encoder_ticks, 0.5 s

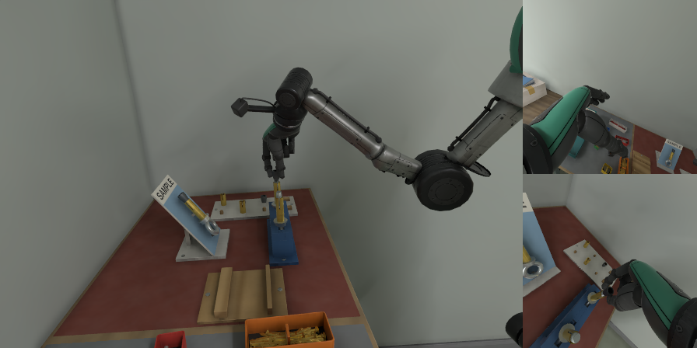R joints 27 15 10 105 -27 -111 51, 466 -443 157, 0 -1 -100, 18 -98 1, 0, tips 5 39 124, 26 57 125, 7 45 69, -10 41 61, -22 40 55. L joints 100 52 -38 131 71 -102 117, 393 118 569, 49 -63 -60, -82 -56 -8, 96, tips 15 12 123, 21 -106 124, 4 -106 125, -13 -107 122, -28 -104 102. Torso joints 308. Base. Camera 532 255 398, -4 -94 -33, -100 7 -7
2352,2213,2165,3242,1744,780,2633,0,5,39,124,26,57,125,7,45,69,-10,41,61,-22,40,55,3181,2645,1621,3537,2852,889,3379,96,15,12,123,21,-106,124,4,-106,125,-13,-107,122,-28,-104,102,308,0,0,2048

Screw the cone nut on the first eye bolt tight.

2352,2213,2165,3242,1745,780,2633,0,16,44,121,19,52,122,7,45,70,-10,41,62,-21,40,56,3181,2645,1621,3537,2852,889,3379,96,15,12,123,21,-106,124,4,-106,125,-13,-107,122,-28,-104,102,308,0,0,2048
